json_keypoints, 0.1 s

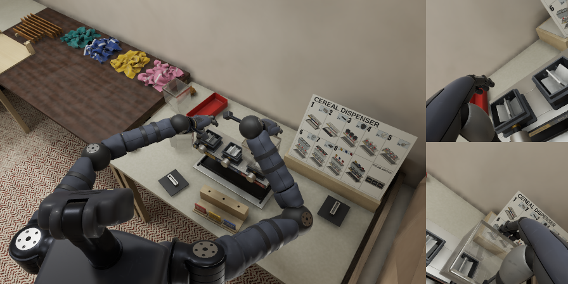R 580 -358 377, 3 -2 -100, 87 -50 4, 96, tips 15 -11 123, 21 100 125, 4 100 125, -12 101 122, -28 106 101. L 693 -130 247, 10 -6 -99, -87 49 -12, 96, tips 15 20 119, 21 -113 120, 4 -114 121, -13 -115 118, -28 -110 98. Base. Camera -195 -320 1337, 61 11 -78, 12 -99 -5
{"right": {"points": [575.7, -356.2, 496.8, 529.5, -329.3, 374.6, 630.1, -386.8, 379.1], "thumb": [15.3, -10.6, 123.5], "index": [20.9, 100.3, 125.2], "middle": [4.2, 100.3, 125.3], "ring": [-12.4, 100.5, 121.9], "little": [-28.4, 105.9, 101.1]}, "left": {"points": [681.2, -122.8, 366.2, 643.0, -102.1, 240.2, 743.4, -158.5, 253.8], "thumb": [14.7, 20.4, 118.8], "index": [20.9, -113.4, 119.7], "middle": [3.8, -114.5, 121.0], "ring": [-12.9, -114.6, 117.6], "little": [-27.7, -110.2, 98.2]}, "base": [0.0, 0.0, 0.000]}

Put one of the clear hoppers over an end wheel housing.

{"right": {"points": [584.7, -356.6, 496.8, 541.1, -333.1, 376.3, 629.2, -383.5, 377.4], "thumb": [15.0, 13.7, 127.3], "index": [20.6, 87.2, 127.4], "middle": [4.1, 92.8, 125.7], "ring": [-12.2, 98.0, 122.2], "little": [-28.3, 105.9, 101.1]}, "left": {"points": [680.8, -122.9, 366.3, 642.5, -102.2, 240.3, 743.0, -158.5, 253.9], "thumb": [14.8, 20.5, 118.7], "index": [21.0, -113.5, 119.7], "middle": [3.8, -114.3, 121.0], "little": [-27.9, -111.9, 97.5]}}
